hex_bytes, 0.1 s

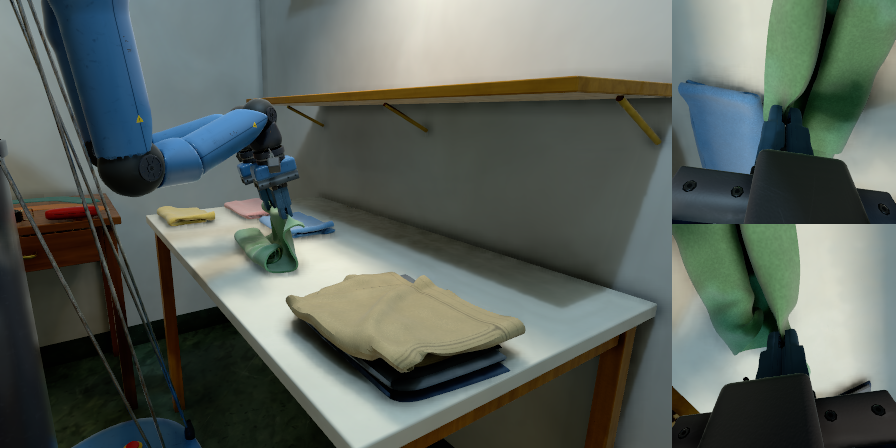R -118 224 986, 21 97 12, 89 -24 38, 4. L -174 234 1126, 26 96 10, -89 28 -36, 6. Base. Camera 350, 0 25 97, 100 0 0

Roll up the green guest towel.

81A7AF7E27DB803802FCC7E98377D782480D7FBEC3800800800
